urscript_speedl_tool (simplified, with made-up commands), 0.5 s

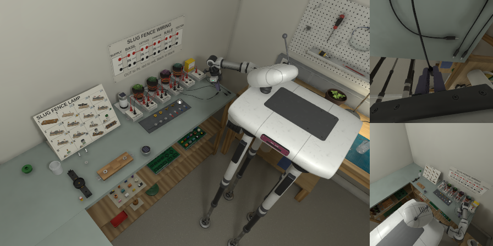R 352 1194 1380, 35 92 -15, 38 0 92, 10. Base. Camera 2166, 7 76 65, 100 -9 0

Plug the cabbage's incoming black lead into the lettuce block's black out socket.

speedl(in_tool([0.109, -0.020, -0.181, 0.04, 0.46, 0.11]), a=5)
rq_move(254)
set_base([0.000, 0.000, 0.000])
